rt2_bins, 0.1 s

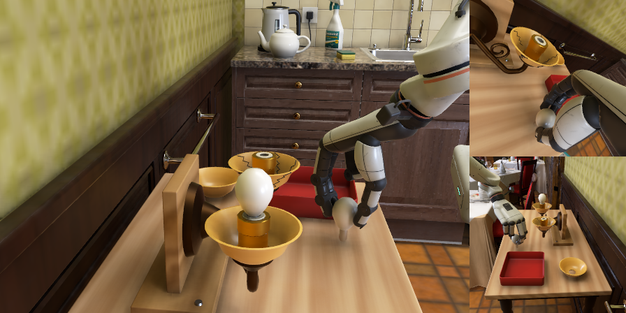R 389 362 65, 0 0 -100, 84 -54 0, 35, tips 21 38 177, 34 94 178, 9 95 178, -14 61 79, -31 60 72. Camera 332 1119 413, 30 -90 -33, -95 -32 1

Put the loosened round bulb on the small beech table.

0 128 128 127 127 128 128 217 128 128 128 128 128 128 128 128 128 128 128 128 128 128 128
